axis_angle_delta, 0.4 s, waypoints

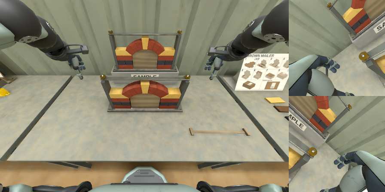R 493 -289 358, 0 0 -100, 97 -23 0, 60, tips 12 3 104, 20 76 105, 5 76 105, -8 34 55. L 494 276 360, 1 0 -100, -94 -34 -1, 60, tips 13 -3 105, 20 -75 105, 6 -75 105, -8 -34 55. Base. Head 0 48. Camera 132 0 604, 67 0 -74, 0 -100 0

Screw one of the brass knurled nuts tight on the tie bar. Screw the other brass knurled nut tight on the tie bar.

done
